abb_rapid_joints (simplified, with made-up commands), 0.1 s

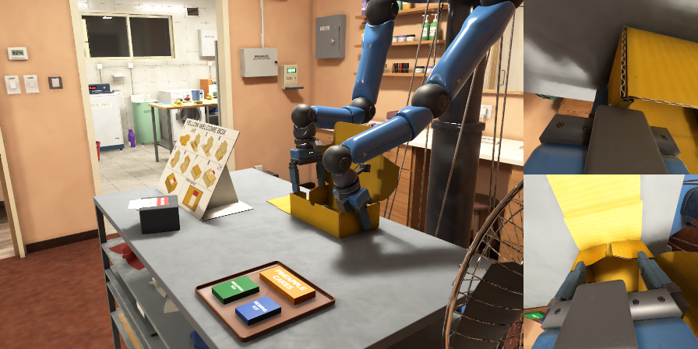R joints -10 10 89 8 -98 102, 487 -112 923, 0 14 -99, -100 2 0, 93. L joints -11 32 40 5 -99 10, 478 118 866, -46 1 -89, -2 -100 0, 14. Torso joints 816. Base. Camera 1307 893 1316, -52 -81 -26, -84 54 -3
T_ROB_R: MoveAbsJ [-9.9,10.1,88.7,8.2,-97.5,102.3], v10, fine, tool0;
T_ROB_R: g_MoveTo 92.9;
T_ROB_L: MoveAbsJ [-11.1,32.4,39.7,4.7,-99.4,9.6], v10, fine, tool0;
T_ROB_L: g_MoveTo 13.7;
Set_torso [815.8];
Set_base [0.0,0.0,0.0];

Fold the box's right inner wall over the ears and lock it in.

T_ROB_R: MoveAbsJ [-10.0,10.0,87.7,8.1,-96.6,102.3], v60, fine, tool0;
T_ROB_R: g_MoveTo 93.5;
T_ROB_L: MoveAbsJ [-11.0,35.2,33.3,4.8,-98.2,9.4], v300, fine, tool0;
T_ROB_L: g_MoveTo 3.7;
Set_torso [813.8];
Set_base [0.1,-0.1,-0.1];
